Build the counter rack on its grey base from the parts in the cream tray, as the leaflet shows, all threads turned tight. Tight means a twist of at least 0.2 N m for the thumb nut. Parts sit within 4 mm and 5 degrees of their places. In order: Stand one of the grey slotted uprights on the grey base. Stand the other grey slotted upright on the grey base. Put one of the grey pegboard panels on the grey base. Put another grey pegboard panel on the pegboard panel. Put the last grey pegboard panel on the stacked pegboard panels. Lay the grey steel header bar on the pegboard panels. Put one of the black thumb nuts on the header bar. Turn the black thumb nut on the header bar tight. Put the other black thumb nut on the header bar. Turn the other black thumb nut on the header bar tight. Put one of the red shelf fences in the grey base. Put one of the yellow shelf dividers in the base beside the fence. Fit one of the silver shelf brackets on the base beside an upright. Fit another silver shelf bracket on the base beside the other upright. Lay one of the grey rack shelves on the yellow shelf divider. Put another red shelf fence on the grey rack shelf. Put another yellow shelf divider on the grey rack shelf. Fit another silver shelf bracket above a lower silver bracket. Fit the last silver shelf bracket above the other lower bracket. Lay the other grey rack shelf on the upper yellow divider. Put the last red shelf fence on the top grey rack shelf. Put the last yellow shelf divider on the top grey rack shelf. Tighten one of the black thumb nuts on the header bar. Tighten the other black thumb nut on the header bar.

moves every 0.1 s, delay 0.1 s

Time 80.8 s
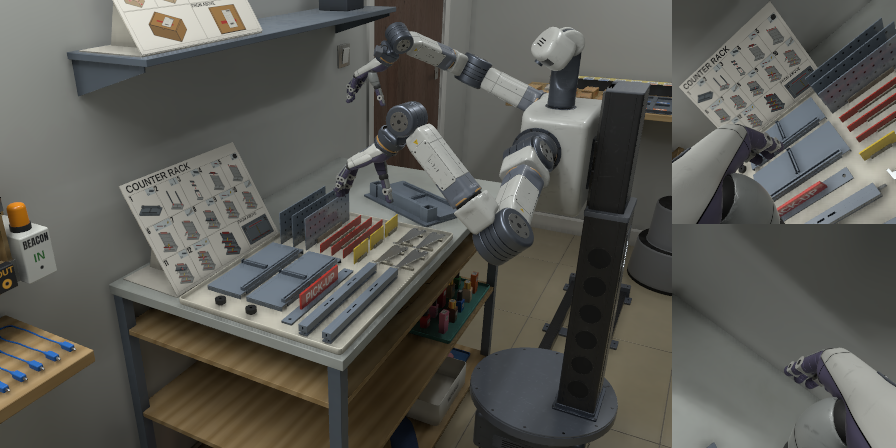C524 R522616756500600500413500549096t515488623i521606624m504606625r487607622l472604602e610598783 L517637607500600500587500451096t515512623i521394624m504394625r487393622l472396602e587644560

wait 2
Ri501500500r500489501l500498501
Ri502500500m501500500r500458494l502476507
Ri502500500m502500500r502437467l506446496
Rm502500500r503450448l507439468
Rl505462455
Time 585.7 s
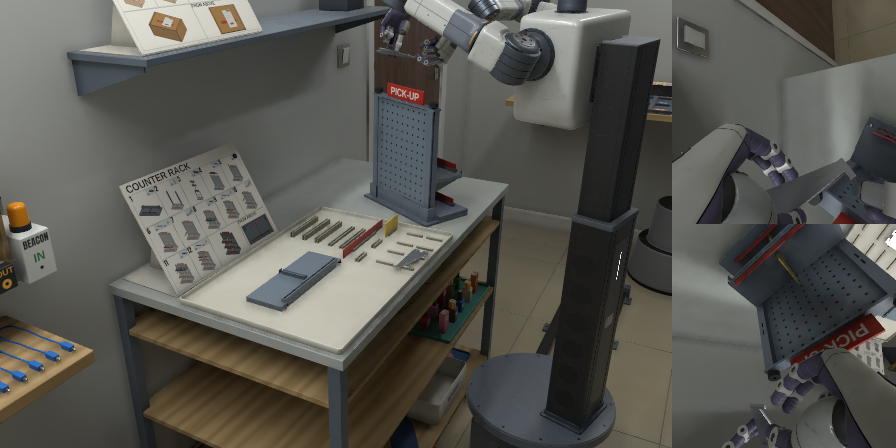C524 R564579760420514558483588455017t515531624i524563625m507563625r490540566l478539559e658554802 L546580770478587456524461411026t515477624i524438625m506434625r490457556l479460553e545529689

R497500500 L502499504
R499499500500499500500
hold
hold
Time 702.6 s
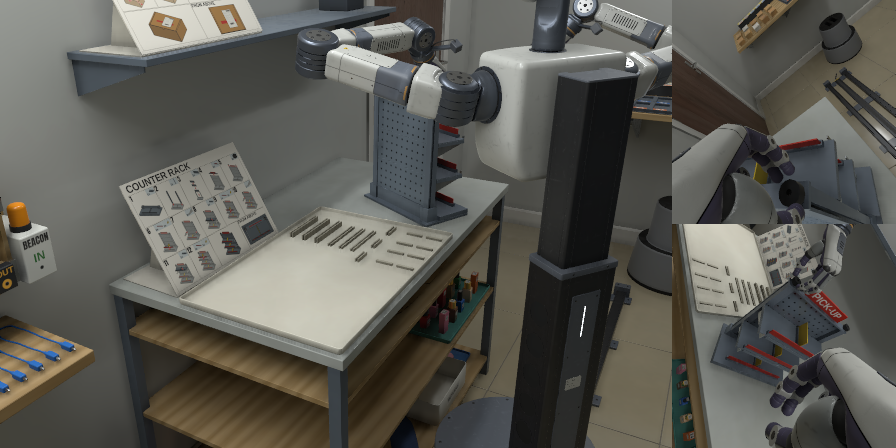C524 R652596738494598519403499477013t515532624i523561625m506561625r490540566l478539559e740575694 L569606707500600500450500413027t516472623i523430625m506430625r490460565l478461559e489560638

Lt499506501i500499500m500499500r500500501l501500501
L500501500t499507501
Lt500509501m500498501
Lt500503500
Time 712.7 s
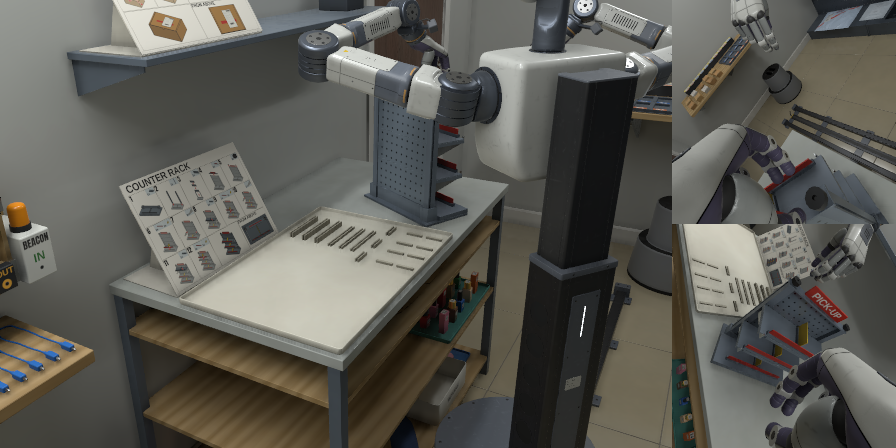C524 R652596738494598519403499477013t515532624i523561625m506561625r490540566l478539559e740575694 L568591708500600500417500445032t515477624i524429625m506429625r490460566l478461560e490562640

L492460509500501500500e508485506
L493466508500502500500e508487507
L495475506500502500500
L497484504500502500500
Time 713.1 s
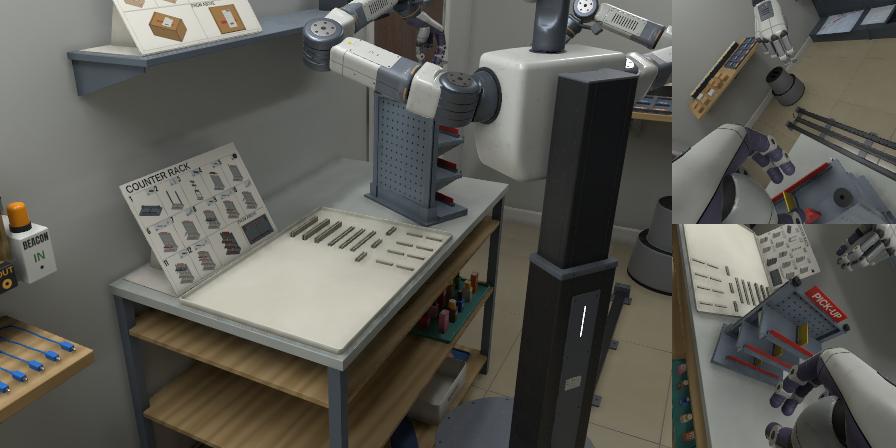C524 R652596738494598519403499477013t515532624i523561625m506561625r490540566l478539559e740575694 L565576712500600500416500446032t515477624i524429625m506429625r490460566l478461560e493556642

L498492502
hold
hold
hold
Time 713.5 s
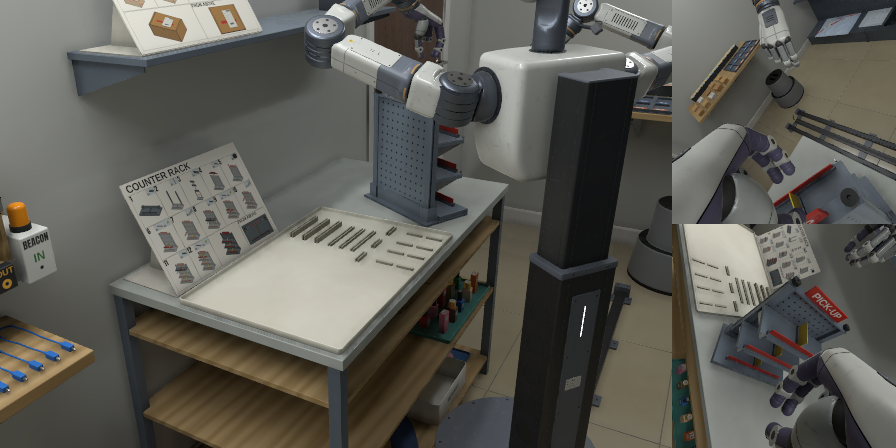C524 R652596738494598519403499477013t515532624i523561625m506561625r490540566l478539559e740575694 L564573713500600500415500447032t515477624i524429625m506429625r490460566l478461560e494554643

L497503499500499500500t500504500i500496500m500496500
L493506496500497500500
L484512492500492500500
L477517488500488501500
L470521486500484501500
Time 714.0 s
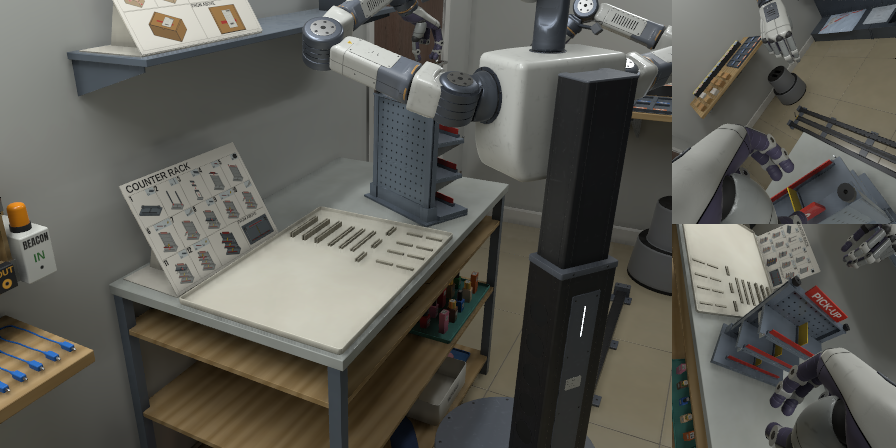C524 R652596738494598519403499477013t515532624i523561625m506561625r490540566l478539559e740575694 L561575711500600500418500443039t515480624i524426625m506426625r490460566l478461560e492556640

L466522486500482501500e483509461
L466521489500480500500
L468518492501479500500
L471515497501479501500
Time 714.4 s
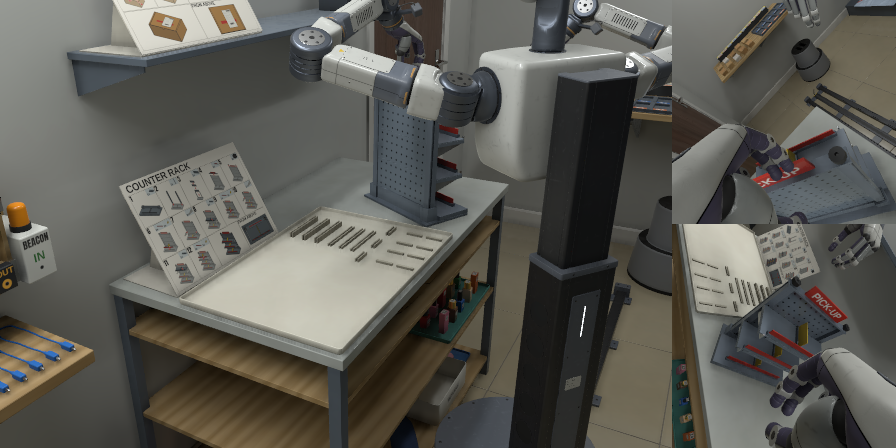C524 R652596738494598519403499477013t515532624i523561625m506561625r490540566l478539559e740575694 L549584706499600500433500425040t515480624i524425625m506426625r490460566l478461560e485560626

L472512501500479501500
L475507506500479501500
L478505509500479501500
L480502513501479501500
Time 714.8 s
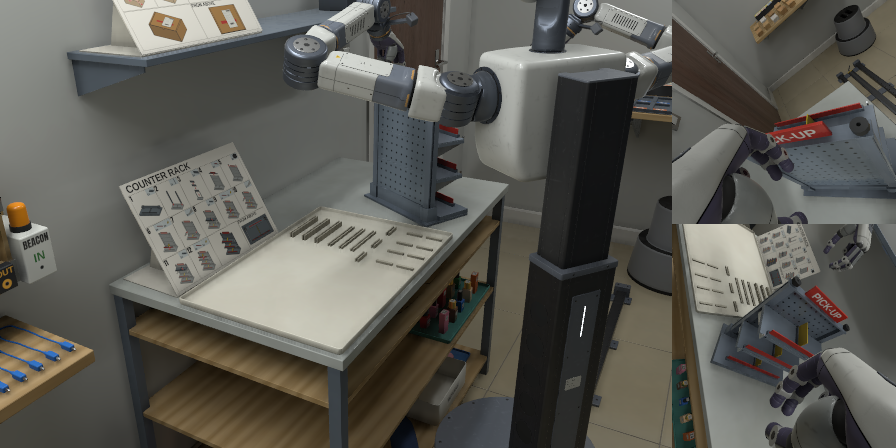C524 R652596738494598519403499477013t515532624i523561625m506561625r490540566l478539559e740575694 L537588706499600501457500409040t515480624i524425625m506426625r490460566l478461560e483562618

L482501516501479501500
L485498519500479500500e504491510
L487496522500479500500e506487514
L490495525501479501500
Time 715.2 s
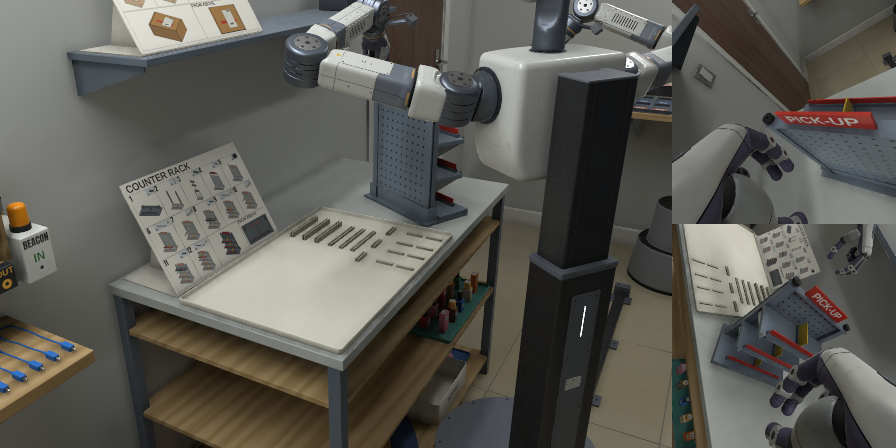C524 R652596738494598519403499477013t515532624i523561625m506561625r490540566l478539559e740575694 L530589712498600501485500401040t515480624i524425625m506426625r490460566l478461560e484560620

L492494527501479501500
L494493528501479500500
L495492530500479500500
L497493531500479500500
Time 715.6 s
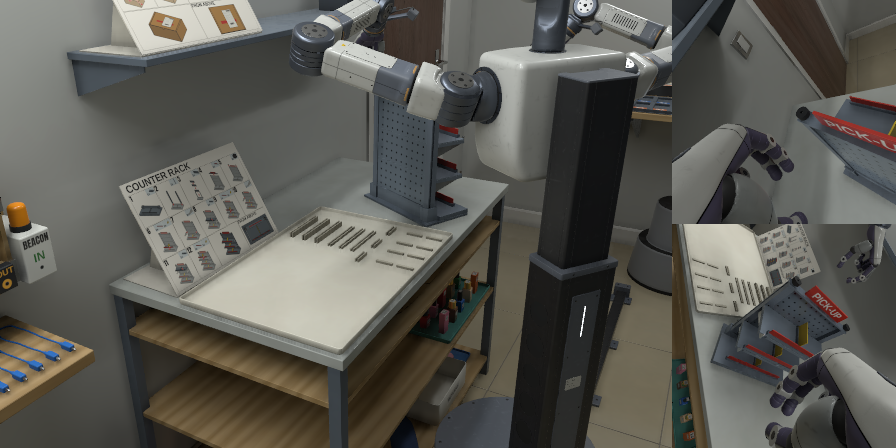C524 R652596738494598519403499477013t515532624i523561625m506561625r490540566l478539559e740575694 L527586722498600501514501401040t515480624i524425625m506426625r490460566l478461560e487555628

L499493533501479501500
L500494533501479501500e522485533
L502495533501479500500e525485534
L504497533500479500500
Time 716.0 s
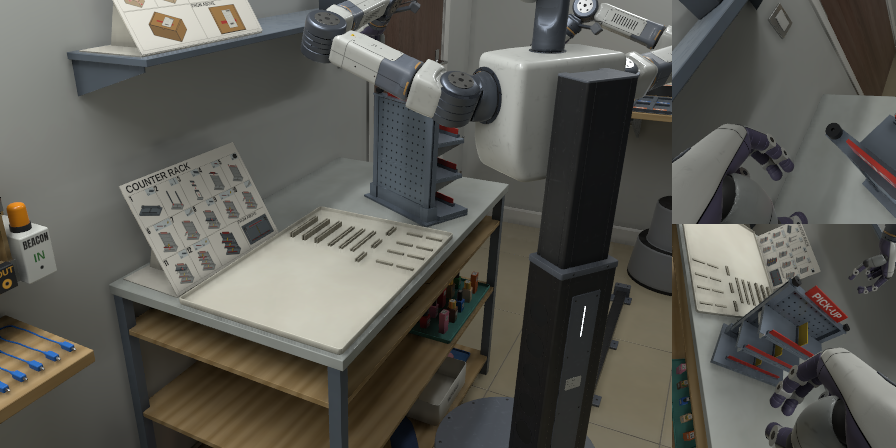C524 R652596738495598519403499477013t515532624i523561625m506561625r490540566l478539559e740575694 L526584735498600501542502409040t515480624i524425625m506426625r490460566l478461560e495550641

L505500532500479500500
L506503531500479500500
L506506529501480500500
L508511527501479500500
